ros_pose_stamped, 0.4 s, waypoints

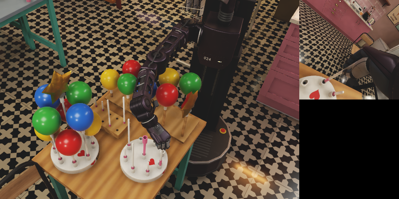R 664 -88 216, 2 9 -100, 37 92 9, 2, tips 13 29 105, 20 44 105, 5 45 105, -8 34 54, -18 33 49. Base. Camera 1314 43 1204, -65 -20 -74, -34 94 4
pose: {position: {x: 0.6641, y: -0.0875, z: 0.2164}, orientation: {x: 0.189, y: 0.981, z: 0.048, w: 0.000}}
gripper: {position: 0.0022}
thumb: {thumb_x: 0.0128, thumb_y: 0.0294, thumb_z: 0.1047}
index: {index_x: 0.0202, index_y: 0.0438, index_z: 0.1049}
middle: {middle_x: 0.0054, middle_y: 0.0446, middle_z: 0.1053}
ring: {ring_x: -0.0080, ring_y: 0.0340, ring_z: 0.0541}
little: {little_x: -0.0180, little_y: 0.0327, little_z: 0.0485}
base: {forward: 0.0000, left: 0.0000, turn_left: 0.000}

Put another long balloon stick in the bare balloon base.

pose: {position: {x: 0.6643, y: -0.0873, z: 0.2143}, orientation: {x: 0.189, y: 0.981, z: 0.048, w: 0.001}}
gripper: {position: 0.0004}
thumb: {thumb_x: 0.0128, thumb_y: 0.0311, thumb_z: 0.1043}
index: {index_x: 0.0198, index_y: 0.0424, index_z: 0.1054}
middle: {middle_x: 0.0053, middle_y: 0.0445, middle_z: 0.1047}
ring: {ring_x: -0.0080, ring_y: 0.0340, ring_z: 0.0543}
little: {little_x: -0.0178, little_y: 0.0327, little_z: 0.0485}
